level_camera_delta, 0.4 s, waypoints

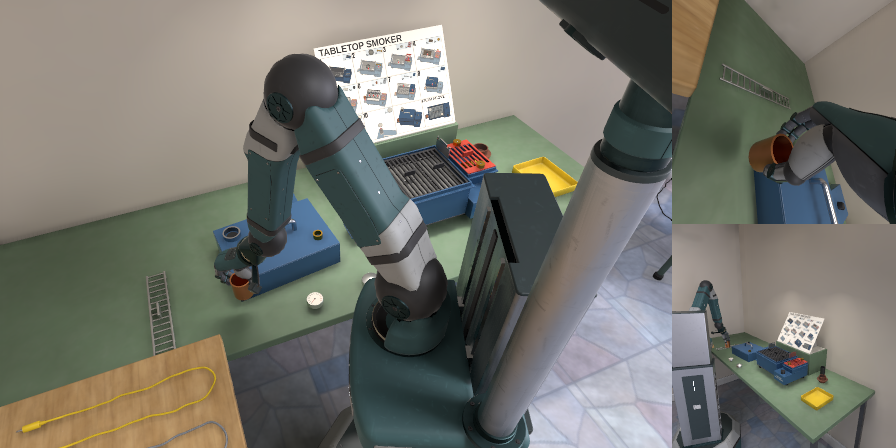R -255 825 674, 6 98 20, -95 -1 30, 42, tips 15 17 124, 24 74 125, 5 74 125. Base. Camera 960, -2 69 72, 100 3 0

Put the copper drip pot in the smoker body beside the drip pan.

R613483607500542499485t502532492i498483496m500485495 B500500500
